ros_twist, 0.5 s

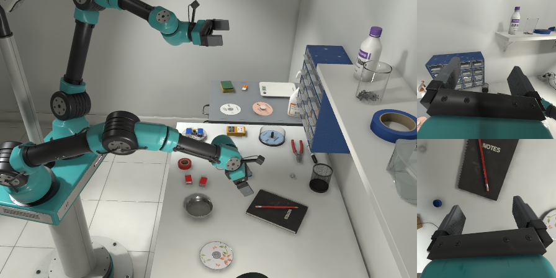R 835 13 146, 49 10 -86, 19 -98 -1, 94. L 676 241 638, 99 -6 11, -4 -98 -17, 94. Camera 914 -1098 1169, -17 79 -60, 98 22 2

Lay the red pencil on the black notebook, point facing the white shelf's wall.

finished: true
